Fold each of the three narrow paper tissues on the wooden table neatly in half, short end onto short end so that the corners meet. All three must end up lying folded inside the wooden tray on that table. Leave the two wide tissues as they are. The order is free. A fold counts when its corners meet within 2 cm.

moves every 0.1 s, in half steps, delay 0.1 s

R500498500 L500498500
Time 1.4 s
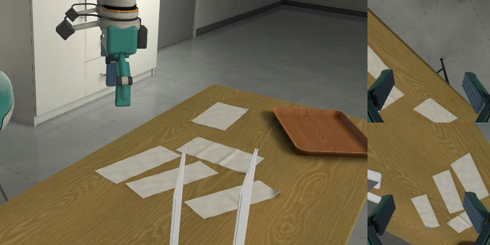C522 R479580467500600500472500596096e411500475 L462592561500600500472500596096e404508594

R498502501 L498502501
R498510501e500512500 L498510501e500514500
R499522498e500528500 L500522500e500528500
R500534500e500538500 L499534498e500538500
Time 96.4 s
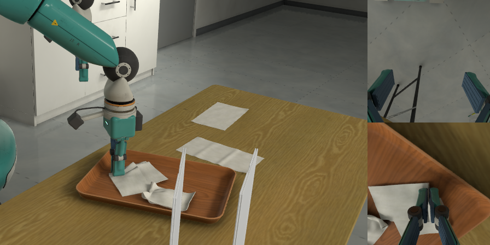C522 R477632495500600500460500592002e415539482 L435620615500600500472500596096e371532626

hold
hold
hold
R501484497
R502470493
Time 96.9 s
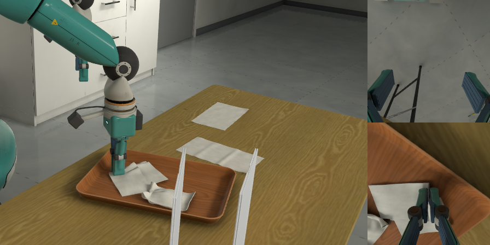C522 R477631495500600500460500592002e415539482 L435620615500600500472500596096e371532626

R502458489
R505452483
R511446477
R513446470
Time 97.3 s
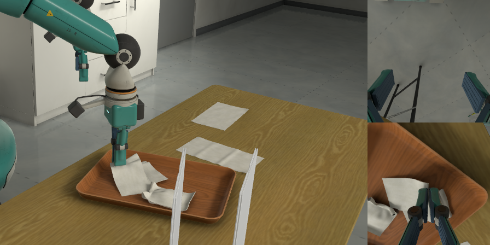C522 R478623493500600500460500592002e412537482 L435620615500600500472500596096e371532626

R515450465
R518452462
R520450465500496500500
R524448472498490501500
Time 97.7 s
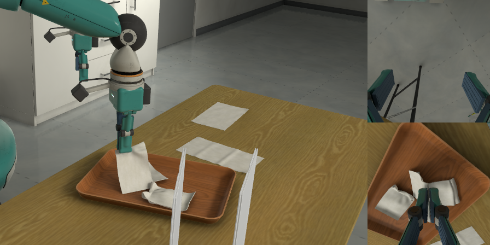C522 R481612485500600500460500592002e411537481 L435620615500600500472500596096e371532626

R531446487497482499500
R540450499497474497500
R544468504495470493500
R548488504492470488500
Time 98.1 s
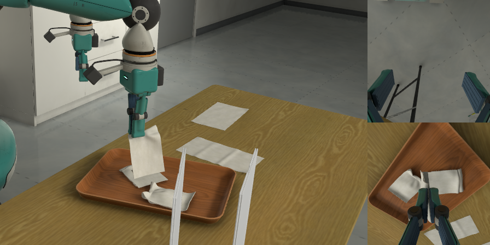C522 R488601482501600499448501585002e416539482 L435620615500600500472500596096e371532626

R551500505488472483500
R553504507488472483500
R554506504488470483500
R554508504490470482500
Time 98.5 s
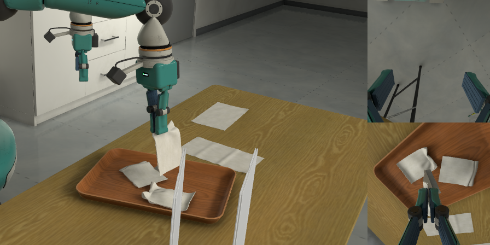C522 R500600483512599493431514571002e421542484 L435620615500600500472500596096e371532626

R555506506490472482500
R555504506488472483500
R555506506488470483500
R553506507490470484500
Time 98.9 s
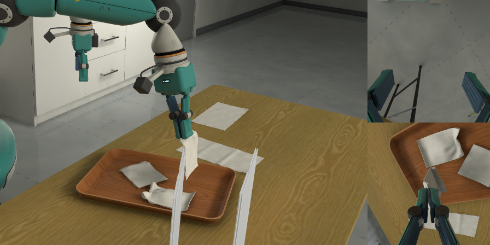C522 R512602484526596488420528552002e425544486 L435620615500600500472500596096e371532626

R553504505490472484500
R553504505490472482500
R546504503490476484500
R533504503492482490500
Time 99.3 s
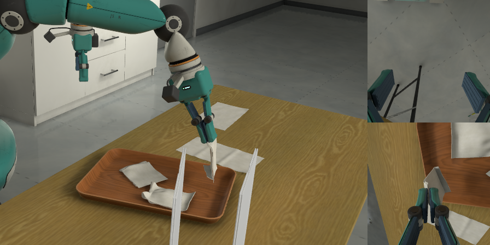C522 R526604485541590488414543528002e430548487 L435620615500600500472500596096e371532626

R518500502496490495500
hold
R498496501501500497500
hold
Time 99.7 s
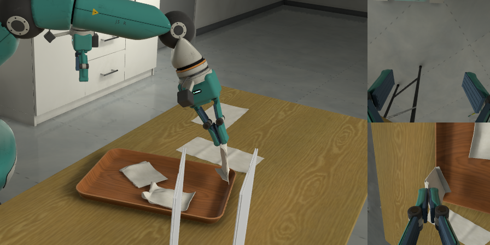C522 R529605486545589489414547521002e431549488 L435620615500600500472500596096e371532626

hold
R499498498
hold
hold
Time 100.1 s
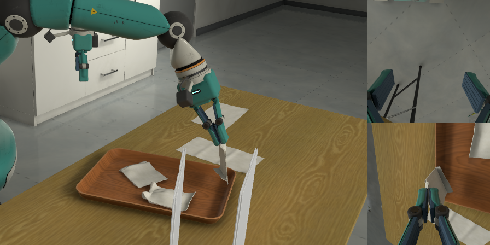C522 R529605486546588489414547522002e431549487 L435620615500600500472500596096e371532626

hold
hold
hold
hold
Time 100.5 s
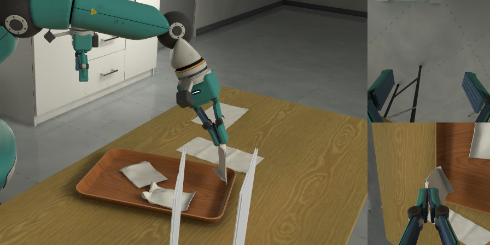C522 R529605486546588489414547522002e431549487 L435620615500600500472500596096e371532626

hold
hold
hold
R504498501
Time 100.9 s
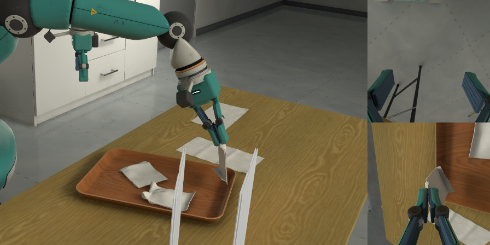C522 R529605486546588489414547522002e431549487 L435620615500600500472500596096e371532626

R530498496
R557502493
R564508488
R557510486
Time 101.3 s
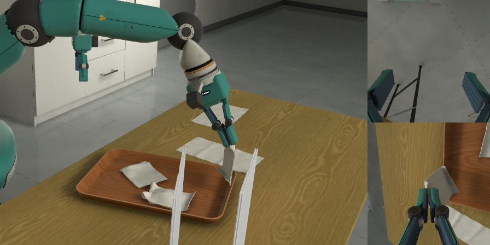C522 R536605485546588489414547522002e437555490 L435620615500600500472500596096e371532626

R536512489
R520514495
R508516497
R500520500
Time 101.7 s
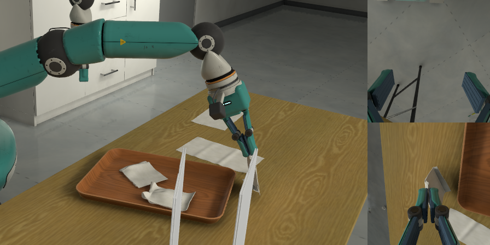C522 R544609483545588489414547522002e447569493 L435620615500600500472500596096e370532626

R480516503
R458508508
R443504514
R438510516
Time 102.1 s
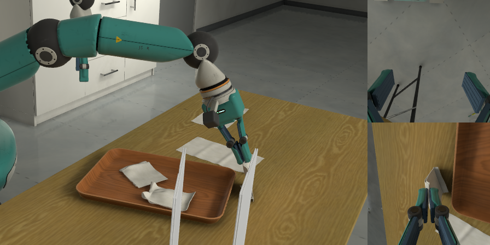C522 R540613484546588489414547522002e442561490 L435620615500600500472500596096e371532626

R440520515
R443528514
R449534512
R455538510
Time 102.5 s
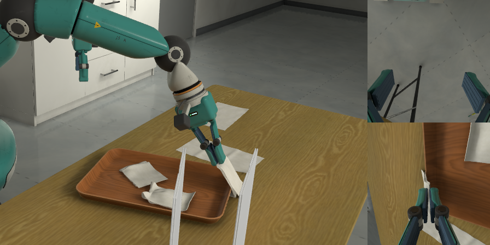C522 R528617487546588489415548522002e431549486 L435620615500600500472500596096e371532626

R457536509
R457530509
R455520512
R457512511
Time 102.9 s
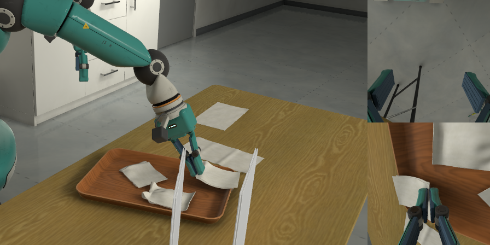C522 R518626489546588489415547521002e426545485 L435620615500600500472500596096e371532626

R457508511
R458508508
R468506507
R484500503
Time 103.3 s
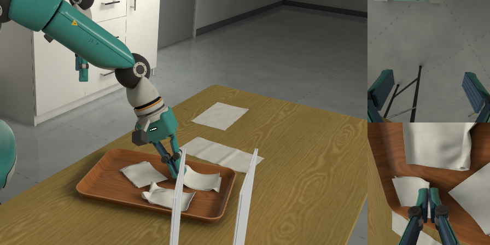C522 R508628492546588489415547522002e421542484 L435620615500600500472500596096e371532626

hold
hold
hold
R499498498500500500514
hold
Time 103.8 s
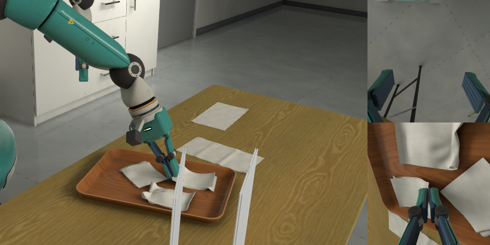C522 R507629492546588489414547522002e420541484 L435620615500600500472500596096e371532626

hold
hold
hold
hold
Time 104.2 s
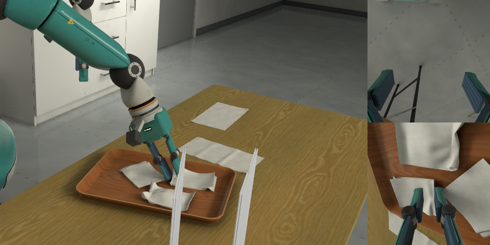C522 R507629492546588489414547522016e420541484 L435620615500600500472500596096e371532626

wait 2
R491480503
R480462503499500503500
R476452493499500504500
R479456484503500509496
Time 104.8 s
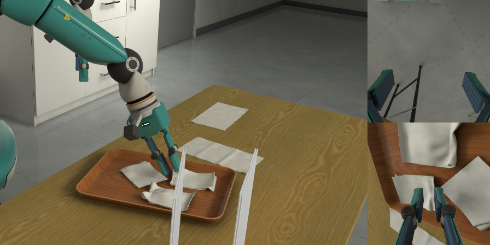C522 R504624492545589488414546521016e415538483 L435620615500600500472500596096e371532626

R486472473505500520500
R494490466506500528500
R501502460507500532500
R503504454507500532500
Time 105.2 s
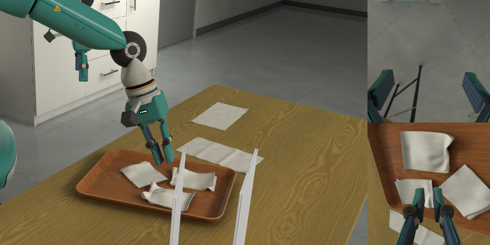C522 R501619487533594491409534523012e416539482 L435620615500600500472500596096e371532626

R502504453507500532500
R501504455509500531500
R501504461507500525500
R500502470505500520500
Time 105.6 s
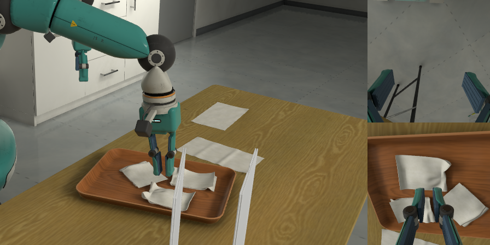C522 R502620476507600499403507524012e428550480 L435620615500600500472500596096e370532626

R498500484
R500498494499500503500
hold
hold
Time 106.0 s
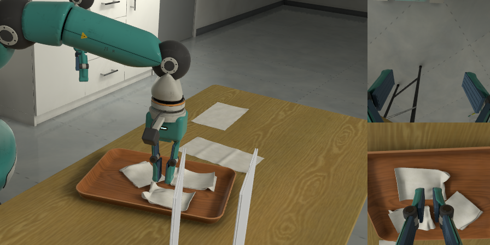C522 R502621473500600500403500524012e431552479 L435620615500600500472500596096e371532626

R510514509
R519532519
R517540519
R508538516
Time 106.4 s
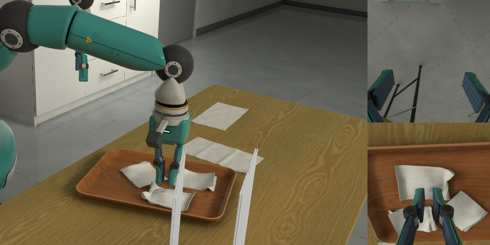C522 R504625475500600500403500524012e433555480 L435620615500600500472500596096e371532626

R500526511
R499516504500500500509
R498506501
R496500499500500500518
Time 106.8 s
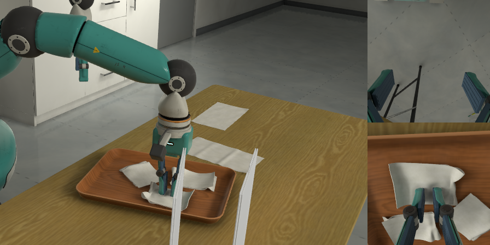C522 R505631477500600500403500524012e435557481 L435620615500600500472500596096e371532626

R492498501
R490498501500500500516
R488498502
R488498502500500500510
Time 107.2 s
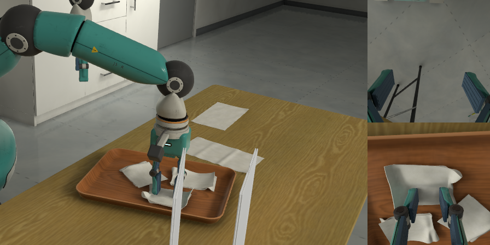C522 R504632478500600500403500524036e434555481 L435620615500600500472500596096e371532626

R490498501
R492498501
R494496502
R494496502
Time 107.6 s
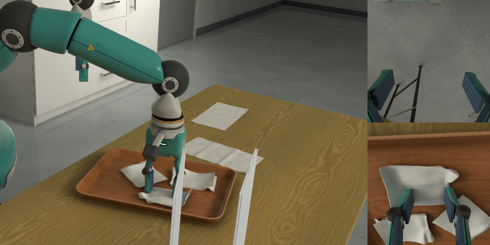C522 R502632478500600500403500524045e433554480 L435620615500600500472500596096e371532626

R496488501
R496476501500500500492
R492460513500500500494
R485452524
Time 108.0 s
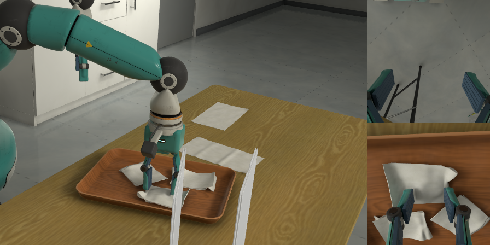C522 R501629478500600500403500524045e432552480 L435620615500600500472500596096e371532626

R487468517
R496488506
hold
hold
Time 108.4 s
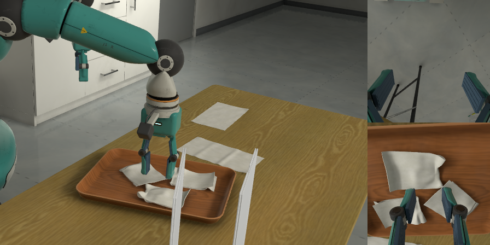C522 R499623482500600499403500524039e429549482 L435620615500600500472500596096e371532626

hold
hold
R501500474501500502482
R504504450502500506472
R503514444503500508500
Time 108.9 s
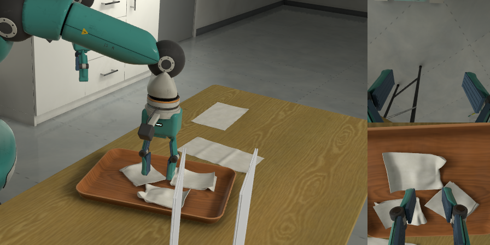C522 R499623480499600500403499524039e429550481 L435620615500600500472500596096e371532626

R502522453502500506500
R501526472
R499526490
R499518498
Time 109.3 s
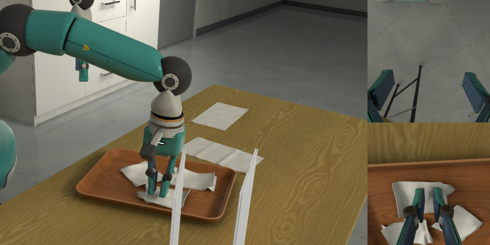C522 R500628470495600501403495524011e433555477 L435620615500600500472500596096e371532626

R498512501500500500509
hold
R496500501500500500518
R494500502
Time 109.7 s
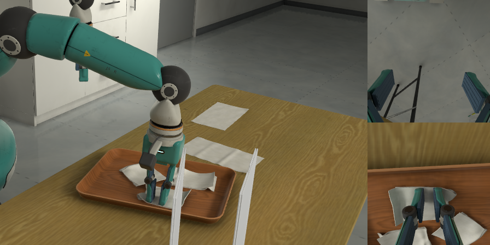C522 R500631470495600501403495524018e433556477 L435620615500600500472500596096e371532626

R492500501500500500510
R488500502
R488500502500500500511
R490500501
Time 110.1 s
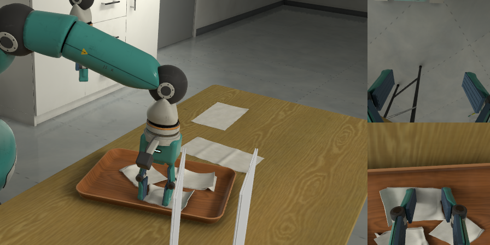C522 R498632470495600501403495524039e432554477 L435620615500600500472500596096e371532626

R490498501
R492498503
R494498502
R496490501
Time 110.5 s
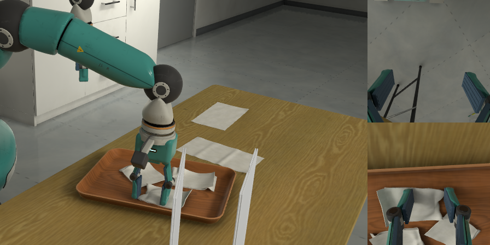C522 R496632471495600501403495524046e430553477 L435620615500600500472500596096e371532626

R498478501
R497460503
R495448510500504500495
R489460529500514500500
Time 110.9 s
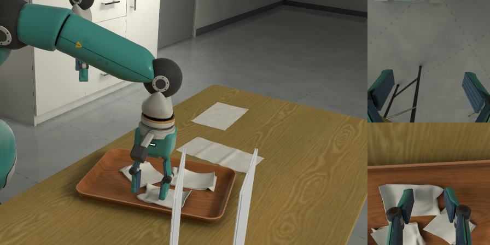C522 R496627471495600501403495524046e429551477 L435620615500600500472500596096e371532626

R483480548497526499489
R479492560497532497500
R477498566499534498495
R475500568499534498500
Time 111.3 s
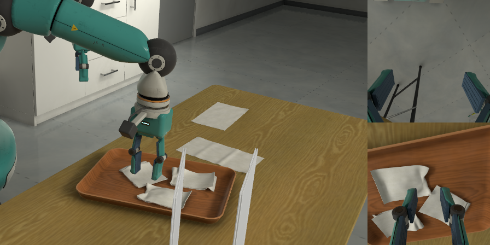C522 R493622481497600500408497540035e425546480 L435620615500600500472500596096e371532626

R475498568499534498494
R475498568499534498500
R476498564499532496496
R479500554499528498500
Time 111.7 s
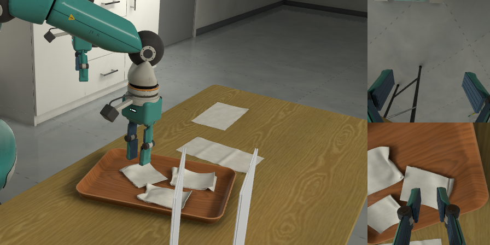C522 R487622498499600500424499565023e420541486 L435620615500600500472500596096e371532626

R486498543501522497500
R493498522
R496498506500502500500
hold
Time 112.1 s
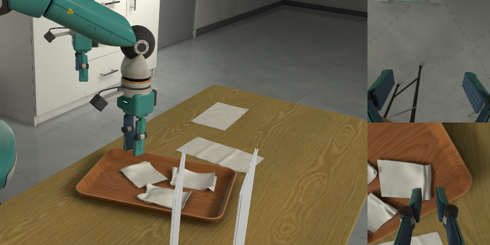C522 R484623506500600500433500574021e419539487 L435620615500600500472500596096e371532626

R500498500
hold
hold
R500512500500514500503
R498528501500526500503
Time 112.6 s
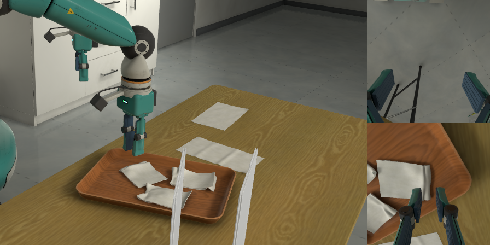C522 R484623506500600500434500575021e419540487 L435620615500600500472500596096e371532626

R497532499500518500503
R499528498
R500522500
R500514500500500500492
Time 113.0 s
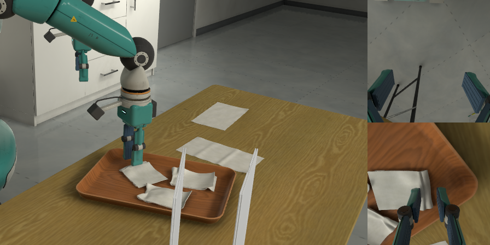C522 R484629506500600500443500582024e421541487 L435620615500600500472500596096e371532626

R501506497
R502500495500500500491
R502498493
R504498492500500500494
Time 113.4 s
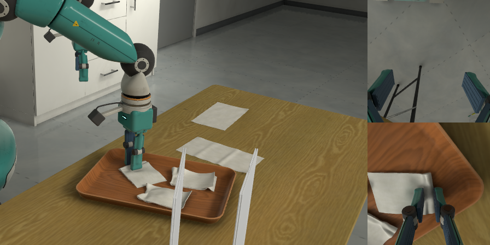C522 R485632505500600500443500582010e422542487 L435620615500600500472500596096e371532626

R504498492
R504498494
hold
R500496500
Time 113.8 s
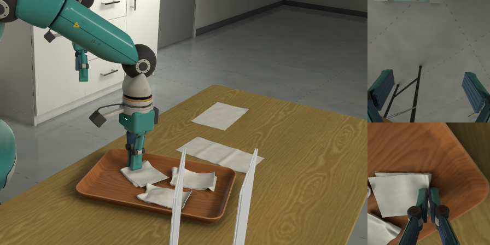C522 R485632504500600500443500582003e423542487 L435620615500600500472500596096e371532626

R498494501
hold
hold
R499496498
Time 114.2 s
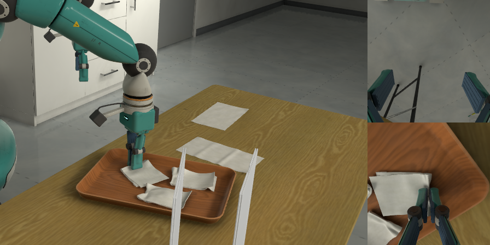C522 R485631503500600500443500582003e423542487 L435620615500600500472500596096e371532626

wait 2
R499482498
R503466497
R506452492
R505442485
